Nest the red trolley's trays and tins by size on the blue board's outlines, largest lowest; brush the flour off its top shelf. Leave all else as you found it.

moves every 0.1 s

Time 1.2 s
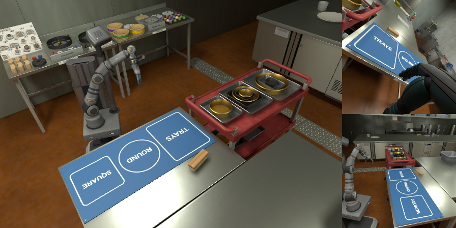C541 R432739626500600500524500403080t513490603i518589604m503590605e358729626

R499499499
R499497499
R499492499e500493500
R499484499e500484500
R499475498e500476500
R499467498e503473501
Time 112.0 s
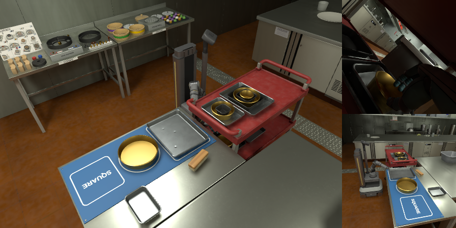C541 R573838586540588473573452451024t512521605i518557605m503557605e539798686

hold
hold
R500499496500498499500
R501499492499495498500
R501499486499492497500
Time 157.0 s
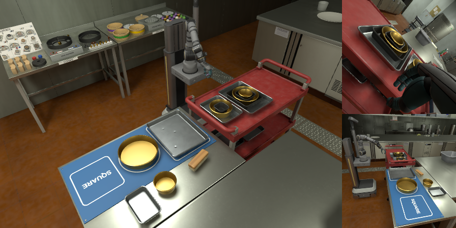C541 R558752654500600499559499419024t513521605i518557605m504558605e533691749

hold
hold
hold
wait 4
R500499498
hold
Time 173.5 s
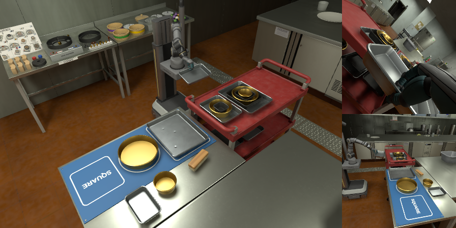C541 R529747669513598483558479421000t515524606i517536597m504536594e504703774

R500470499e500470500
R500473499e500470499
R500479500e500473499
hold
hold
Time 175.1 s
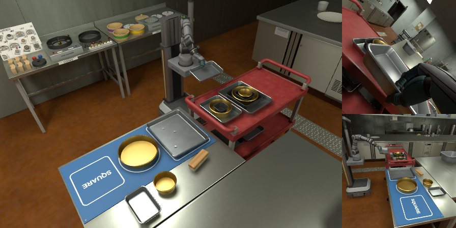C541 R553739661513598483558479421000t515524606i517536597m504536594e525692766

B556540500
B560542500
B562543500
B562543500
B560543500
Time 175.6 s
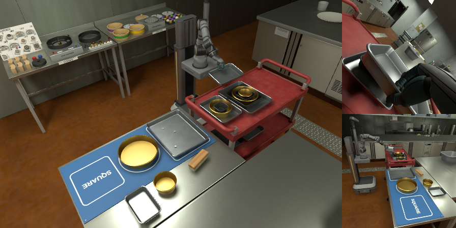C541 R587739648513598483558479421000t515524606i517536597m504536594e558692755

B558541500
B555539501
B550535501
B544531500
B537526500
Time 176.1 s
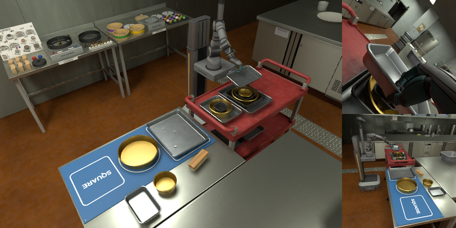C541 R615739639512598483558479421000t515524606i517536597m504536594e589692744

B530521500
B522515500
B513509500
hold
hold
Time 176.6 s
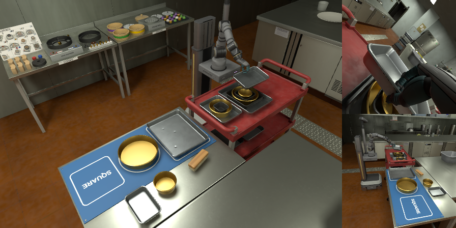C541 R626739635512598483558479421000t515524606i517536597m504536594e600692740

hold
hold
hold
R509501501499496500500
R520504503499491500500
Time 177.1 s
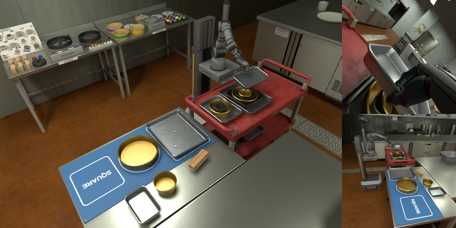C541 R626739636513598483559478422000t515524606i517536597m504536594e600692740

R535507505498484500500
R547509507497479500500
R554511509497476500500
R558511509497474500500
R559512510497473500500
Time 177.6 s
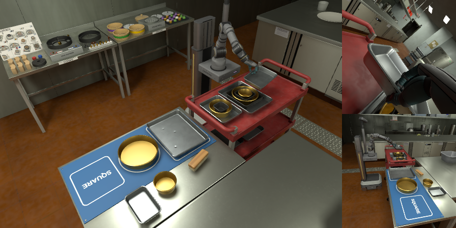C541 R642742638516597484576477439000t515524606i517536597m504536594e602693736

R560512509497473500500
R559512510497473499500
R560513510497473499500
R559518510497474499500
R555525509497475499500
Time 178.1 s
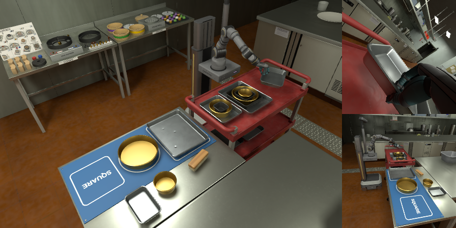C541 R664747640521597487592476469000t515524606i517536597m504536594e606698726

R542541506497481500500
R527555504498488499500
R513559502
R505554501500498500500
R501541501500499503500
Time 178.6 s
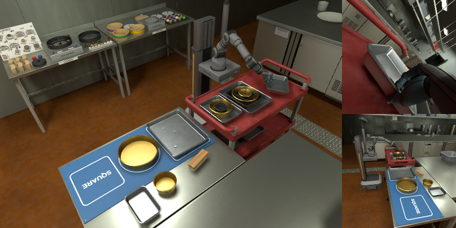C541 R675767642523597488596475486000t515524606i517536597m504536594e609704717

R500529500501500507500
R501518500501500513500
R501512499502500519500
R502508499502500520500
R502507499502500518500
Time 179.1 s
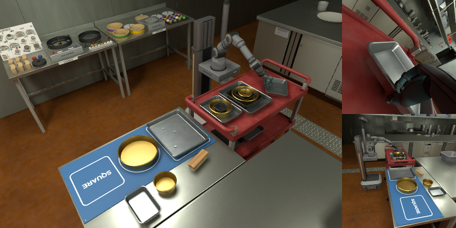C541 R675773642506599491599493486000t516524606i517536597m504536593e614706715

R501506499501501513500
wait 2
Ri499492495
R500501500
hold
R500501500t500514497i499494496m500497498
Rt500505499i500498498m500499499
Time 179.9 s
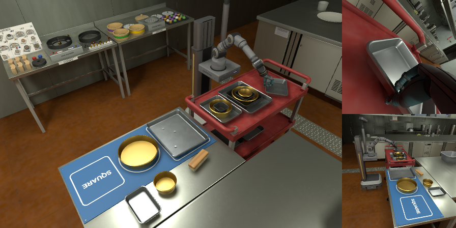C541 R675775642498600492599501485002t516522607i517537597m504536593e617708715

R500500500t500499500i500501500m500501500
Rt500499500
R500496500t500498500i500502501m500502501
R500489500t500498500i500502501m500503501
R500479500t499495499i501510504m500509505
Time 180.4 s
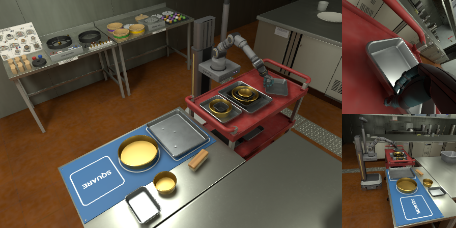C541 R675774642497600492599502485007t516519607i518539598m504538594e617708715

R499469500501501500500t498498498i500515506m500513508
R499463500501504500500t497501498i500515506m500513508
R499464501501511499500t498503499i500510504m499511507
R499468501501518499500t498503499m499508504
R498474502502523498500t499503500i500502501
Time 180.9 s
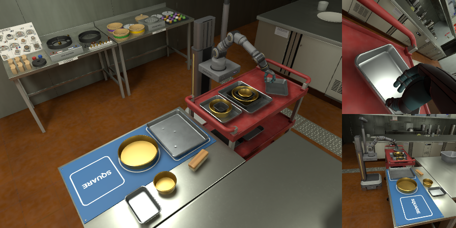C541 R675762642497600493597501477023t513519605i518556605m504554604e617705718

R498477501502525498500i500502501m500503501
R498478501502526498500
R498478501502527498500
R498478502502527498500
R497478502502527498500
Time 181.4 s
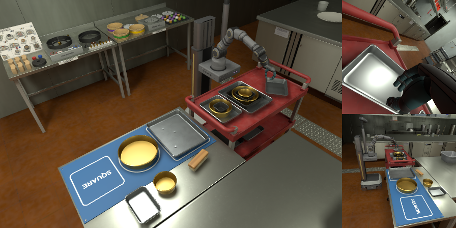C541 R675754643498600497584500446024t513521605i518558606m504557605e617700726

R498478502502527498500
R498479501502526498500
R498481501502523498500
R499484501501519498500
R499489501501513499500
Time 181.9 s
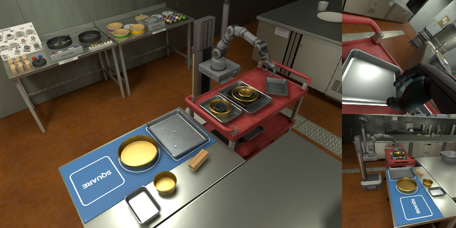C541 R674747644499600499565500424024t513521605i518558606m504557605e618698731

hold
hold
hold
hold
hold
B500499500
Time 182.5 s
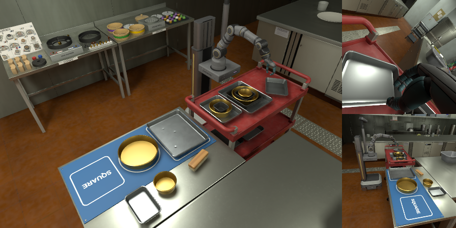C541 R674745644500600500558500419024t513521605i518558606m504557605e619698732

B499495500
B499488500
B498481500
B497474500
B496468500
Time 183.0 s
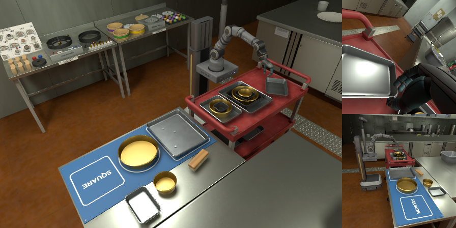C541 R667745640500600500558500419024t513521605i518558606m504557605e613698729

B495462500
B495456500
R499500499 B494451500
B493446501
B492441501
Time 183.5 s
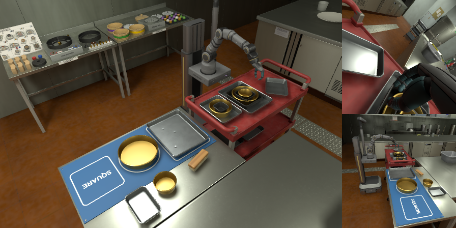C541 R646745629500600500559500419024t513521605i518558606m504557605e593698718

B492436500
B492432500
B492429500
B491426500
B491424500
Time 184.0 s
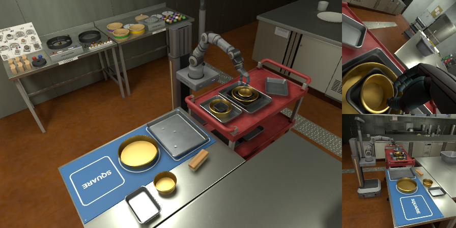C541 R619745614500600500559500419024t513521605i518558606m504557605e564698702

B490422501
B491420501
B490419500
B490419500
B490420500
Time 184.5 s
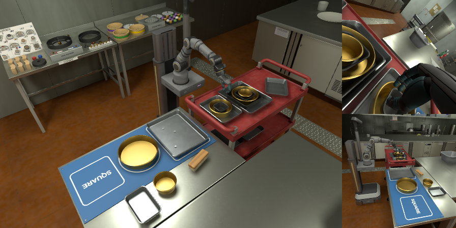C541 R581745593500600500559500419024t513521605i518558606m504557605e529698683

B491421500
B491423500
B491425501
B491428501
B491431500
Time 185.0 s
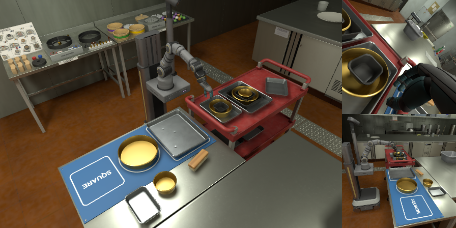C541 R548745574500600500559500419024t513521605i518558606m504557605e496698664

B492434500
B493438500
B493443500
B493448500
B494453500
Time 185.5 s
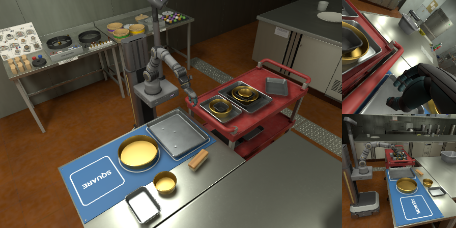C541 R523745560500600500559500419024t513521605i518558606m504557605e469698649

B495459500
B496465500
B497471501
B498478501
B498485500
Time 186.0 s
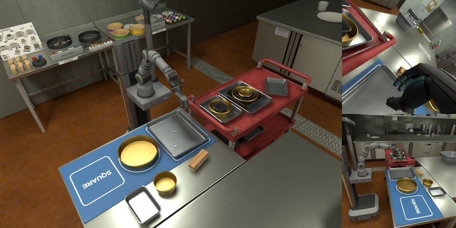C541 R510745553500600500559500419024t513521605i518558606m504557605e455698641

B499491500
hold
hold
hold
hold
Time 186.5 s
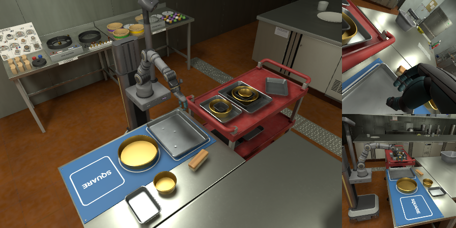C541 R509745552500600500559500419024t513521605i518558606m504557605e453698640

hold
R499501511
R498502525
R497503545
R496503561
R496504572
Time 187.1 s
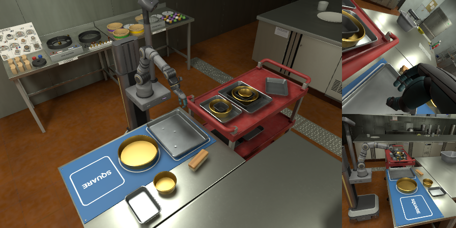C541 R508746562500600500559500419024t513521605i518558606m504557605e448694647

R496505577
R496506578
R495506578
R495506579
R495506579
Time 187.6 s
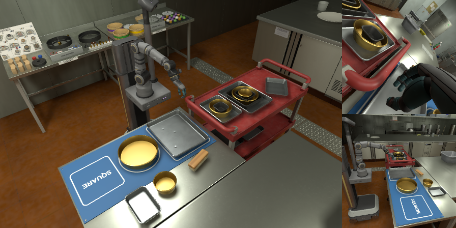C541 R508748591500600499559499419024t513521605i518558606m504557605e432690662

R497508578
R499513576500501500500
R506525569
R513538560499501499500
R521552547498500498500
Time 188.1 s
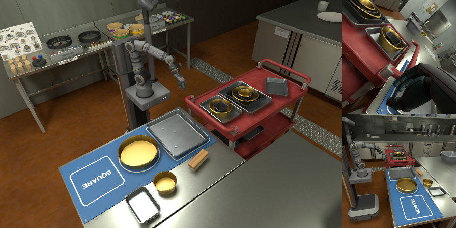C541 R510754619500600499558499419024t513521605i518558606m504557605e422692670

R526561536498500498500
R529566529497500497500
R530568526498500497500
R531569526498500496500
R531569526498500496500
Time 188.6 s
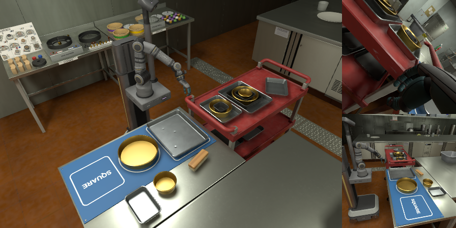C541 R520778630502600494558494419024t513521605i518558606m504557605e437690665

R532568526498499496500
R533568526497499496500
R534567523497499495500
R535567517496500495500
R537565506495500494500e571548487
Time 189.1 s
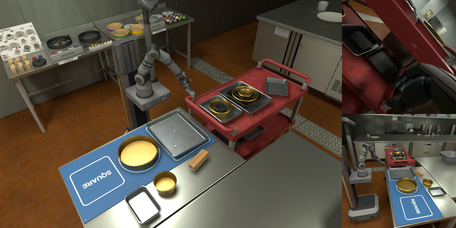C541 R531801638506599491558489419024t513521605i518558606m504557605e464699652

R539562494494500494500
R541555480493500493500
R541549469492500493500
R540541459491500493500
R539536453491500493500
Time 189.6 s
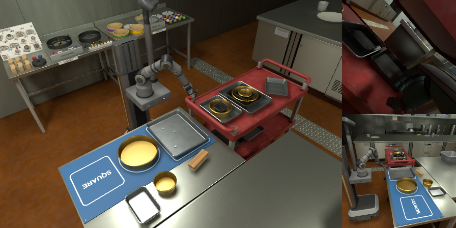C541 R548824633513598482557478421024t513521605i518558606m504557605e484718647

R539532448491500493500
R539530447491500493500
R538528446491501493500
R537525448492501494500
R533520452494500495500
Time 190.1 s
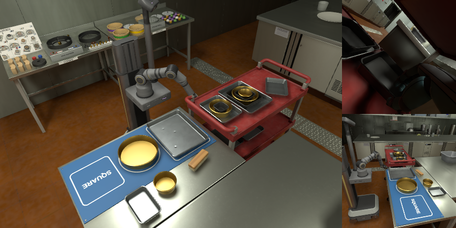C541 R560835616519594472555466423024t513521605i518558606m504557605e492736643

R528515459
R519508470
hold
hold
hold
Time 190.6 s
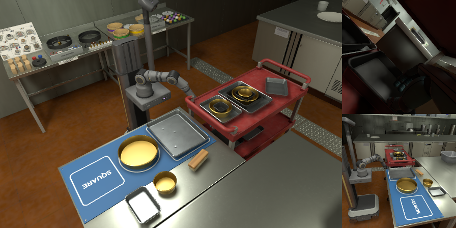C541 R569841603522592469554462425024t513521605i518558606m504557605e494746640

hold
hold
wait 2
R501506497501501500500
R503513494502501501500
R503519494503501502500
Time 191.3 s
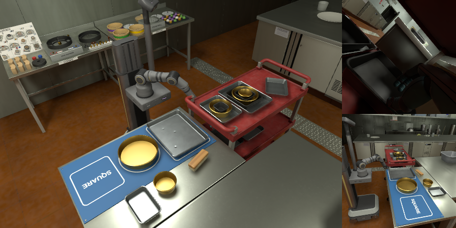C541 R569842603522592469553462425024t513521605i518558606m504557605e494747640

R502522494503500503500
R502521496503500503500
R502521496503500502500
R502520496503500502500
R502519496503500502500
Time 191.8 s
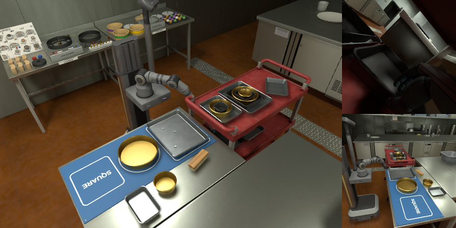C541 R570849601519594472554466423024t513521605i518558606m504557605e494755639

R502518496503500502500
R502516496
R501512497502500501500
hold
hold
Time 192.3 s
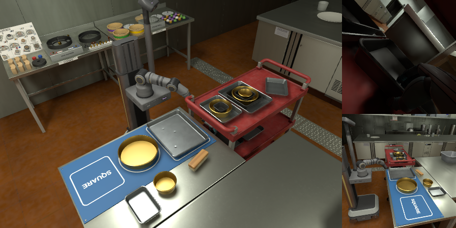C541 R571856600517595475555470422024t513521605i518558606m504557605e494761639

hold
hold
Rt501507500i500494500m500494500
Rt502515499i500486496m500486494
Ri500485495m500486493
Ri499485494m501486492
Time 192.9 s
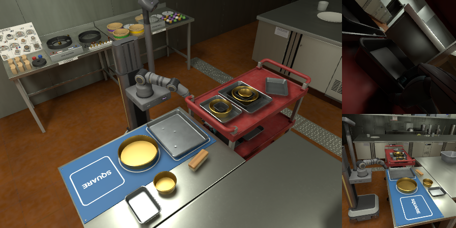C541 R571856600517595476555470422003t514530605i518546603m503546601e494761639

Rt500510498i499487493m501488491
Rt500513496i499487492m501488491
Rt501518493i498487492m500489491
Rt501521492
Rt501524490
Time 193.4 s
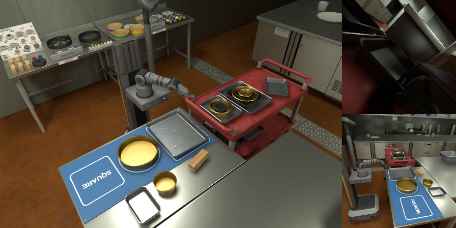C541 R571856600517596476555471422000t514530605i518540600m504541597e494761639

Rt501527489
Rt501527488
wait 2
R500490500498500499500
R500480500497500498500
R499466503495500496500
R498457507495500495500
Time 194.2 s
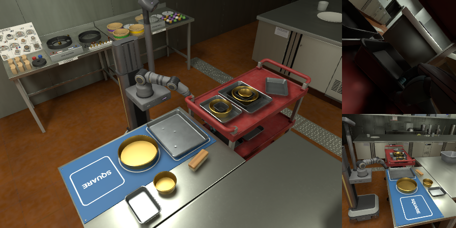C541 R571851600519595474554468423000t513530605i518541601m504542598e494757639

R496451519495500496500
R495448532495500496500
R494449543495500497500
R493452548496500497500
R493460544i498487493
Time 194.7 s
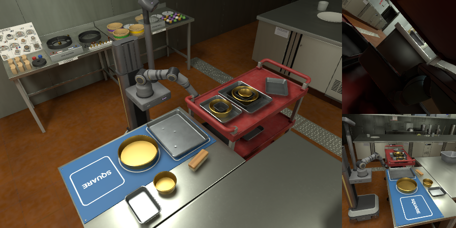C541 R570834611522592469553462425000t515531605i519544602m504543599e494740643

R494468535497500498500t499521492
R496479523
hold
Rt499521491
hold
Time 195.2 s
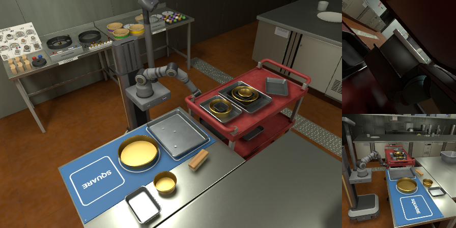C541 R569826620524592467553460425000t515531605i516545602m504542599e493733647

hold
R508499507
R515499515
R516498528
R508496539
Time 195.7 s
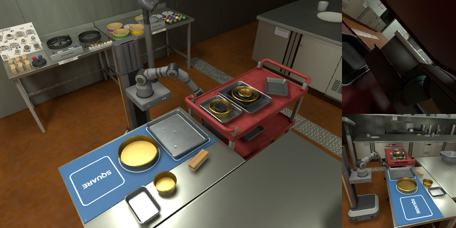C541 R573827625523592467553460425000t515531605i516545602m504542599e494735649

R490495549
R473493556499500500500
R461492561
R454492562500500501500
R452492563
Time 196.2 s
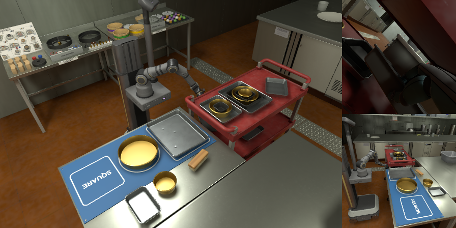C541 R563825646523592468553460425000t515530605i516544602m504542598e493731657

R451492563501500501500
R450492562
R450492562500500501500
R450493562
R451492563500500502500e495496525
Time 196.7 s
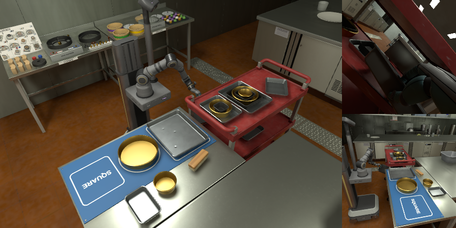C541 R548822668522593469554462425000t515530605i516544602m504542598e491725667

R450493562
R451491561
R453484559500500501500
R457474555501500501500
R468456540
